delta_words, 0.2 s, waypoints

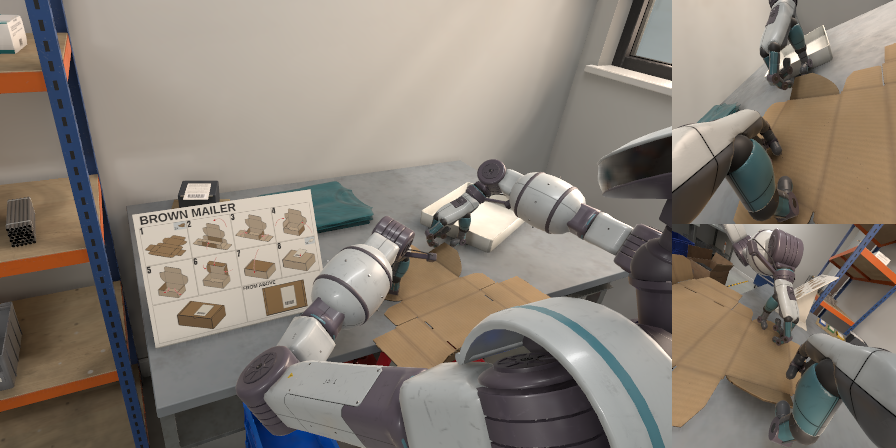R 365 757 1191, -11 99 -4, -94 -12 -31, 24, tips 24 27 133, 25 89 135, 8 54 93. L 213 798 1054, 1 100 3, -21 3 -98, 23, tips 24 -28 133, 25 -89 135, 9 -54 93. Base. Camera 800, 3 51 86, 100 -6 0

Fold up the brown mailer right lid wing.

R left 15 up 5 near 6 tipaway 0 close 3t501503500i500500500m500500500 L down 19 tipnear 2 tipleft 1 open 8t500501501i498487506m500500499 B500500500
